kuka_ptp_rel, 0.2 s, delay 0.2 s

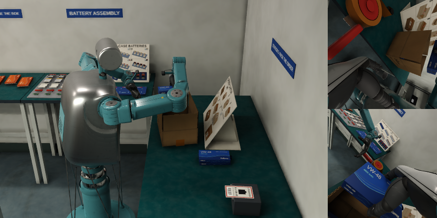R joints 106 14 -73 84 95 -74 -5, 510 53 243, -1 -4 -100, 23 97 -4, 85, tips 15 -3 124, 21 100 126, 4 94 126. L joints 42 93 -58 107 161 -68 40, 348 287 142, -30 -93 20, -37 31 88, 96, tips 15 12 123, 21 -106 124, 4 -107 125. Torso joints 221. Base. Camera -197 -1700 1066, 31 84 -45, 94 -35 -1

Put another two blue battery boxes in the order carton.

R: PTP_REL {A1 -3.27, A2 1.37, A3 -1.18, A4 1.91, A5 -2.28, A6 2.18, A7 -0.50}
R: GRIP(70.1)
L: PTP_REL {A1 0.03, A2 -0.12, A3 0.07, A4 -0.06, A5 -0.11, A6 0.00, A7 0.18}
